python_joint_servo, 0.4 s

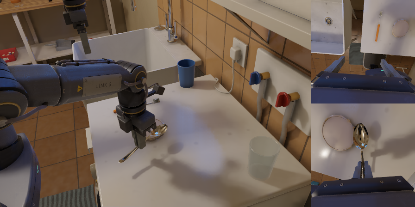R joints -13 43 13 83 -29 67 11, 511 -60 61, 0 0 -100, 46 -89 0, 7. L joints -5 10 0 81 -20 91 5, 429 284 253, 0 0 -100, 0 -100 0, 110. Torso joints 456. Camera 446 -595 587, 18 79 -59, 95 -29 -9
right.servo_j([-0.232, 0.745, 0.220, 1.445, -0.513, 1.163, 0.184])
right.gripper.move(0.007)
left.servo_j([-0.088, 0.168, 0.001, 1.419, -0.348, 1.586, 0.090])
left.gripper.move(0.110)
torso.move(0.456)

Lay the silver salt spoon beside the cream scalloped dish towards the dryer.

right.servo_j([-0.198, 0.764, 0.141, 1.381, -0.473, 1.154, 0.358])
right.gripper.move(0.000)
